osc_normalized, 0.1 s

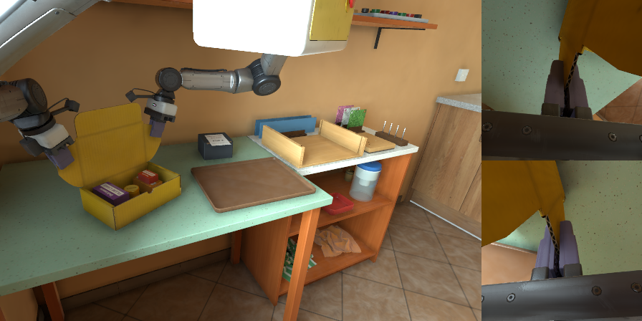R 441 -110 164, 7 33 -94, 98 -21 0, 2. L 466 172 164, 2 -35 -94, -100 -4 0, 2. Base. Camera -209 522 485, 42 -80 -42, -87 -49 6

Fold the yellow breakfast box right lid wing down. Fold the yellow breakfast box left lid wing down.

[-0.025, 0.011, 0.000, -0.001, -0.004, -0.188, 1.00, -0.028, -0.008, 0.000, 0.001, 0.004, 0.183, 1.00, 0.000, 0.000, 0.000]
